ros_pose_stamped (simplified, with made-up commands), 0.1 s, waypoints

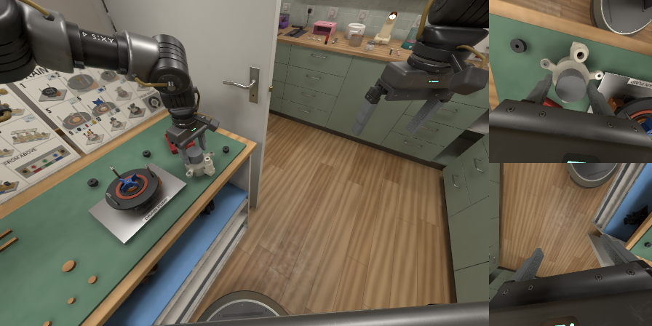R 425 -318 1125, 0 0 -100, 0 100 0, 110. L 559 131 939, 0 0 -100, -81 59 0, 68. Camera 129 -5 1360, 67 -4 -74, -6 -100 0
right_pose: {position: {x: 0.4248, y: -0.3182, z: 1.1248}, orientation: {x: 0.000, y: -1.000, z: 0.000, w: 0.000}}
right_gripper: {position: 0.1100}
left_pose: {position: {x: 0.5593, y: 0.1310, z: 0.9393}, orientation: {x: -0.454, y: 0.891, z: 0.002, w: 0.001}}
left_gripper: {position: 0.0676}

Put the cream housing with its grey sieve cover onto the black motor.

right_pose: {position: {x: 0.4247, y: -0.3182, z: 1.1249}, orientation: {x: -0.002, y: -1.000, z: 0.000, w: 0.000}}
left_pose: {position: {x: 0.5597, y: 0.1308, z: 0.9371}, orientation: {x: -0.456, y: 0.890, z: 0.000, w: 0.000}}
